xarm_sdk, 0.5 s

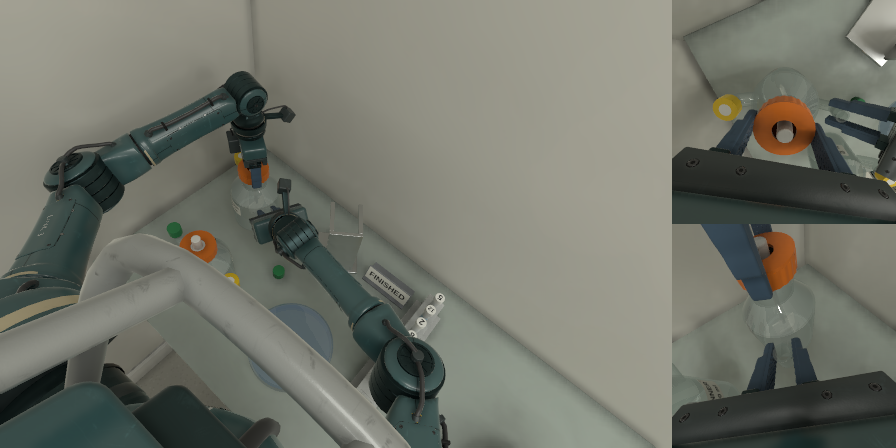R 498 312 116, 36 68 -64, 89 -47 0, 21. L 537 387 174, 1 0 -100, -60 -80 0, 68. Base. Camera 134 -33 846, 50 24 -83, 58 -81 12
right.set_servo_cartesian([497.6, 311.5, 116.3, 180.0, -49.8, 62.3])
right.set_gripper_position(161)
left.set_servo_cartesian([536.6, 386.7, 174.0, -179.8, -0.3, -36.7])
left.set_gripper_position(525)
base.move(0.0, 0.0, 0.0)

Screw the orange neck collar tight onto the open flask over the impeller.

right.set_servo_cartesian([497.7, 311.6, 116.3, 179.9, -49.9, 62.1])
right.set_gripper_position(122)
left.set_servo_cartesian([534.1, 385.9, 171.5, -179.8, -0.3, -36.7])
left.set_gripper_position(448)
